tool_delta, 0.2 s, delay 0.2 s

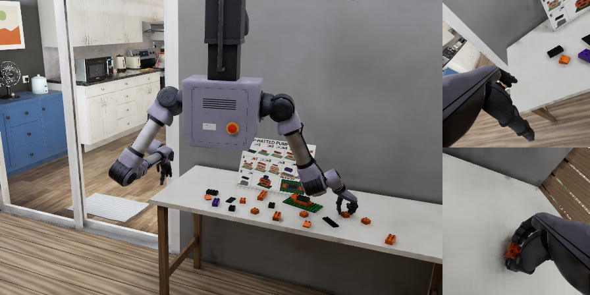R 646 904 1856, 0 100 0, 97 0 24, 40, tips 15 19 124, 23 73 125, 5 74 125, -11 40 66, -27 38 59. L -269 782 1941, 0 100 0, -18 0 -98, 96, tips 15 12 123, 26 -105 124, 5 -106 125, -16 -106 122, -40 -102 103. Base. Camera 929, 1 30 95, 100 -2 0

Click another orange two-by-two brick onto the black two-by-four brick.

R500500505500500500474t500511498i499490500m500491499r500500500l500501499 L500500500t500500500
